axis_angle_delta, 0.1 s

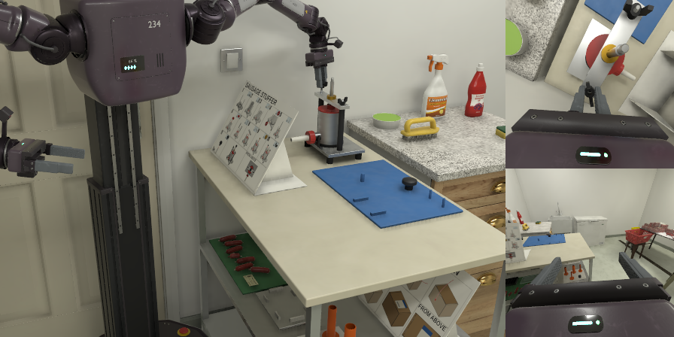R 339 -281 336, 54 83 -14, 84 -53 12, 110. L -75 820 247, 17 2 -99, 16 -99 0, 17. Base. Camera 1532 -673 821, -74 54 -39, 59 81 0

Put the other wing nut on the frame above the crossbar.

right position: 0.0 0.0 0.0; rotation: 0.61 0.79 -0.03 0.1
left position: 0.0 0.0 -0.8; rotation: 0.97 0.24 -0.08 0.1; gripper: 0.9
base: 0.0 0.0 0.0
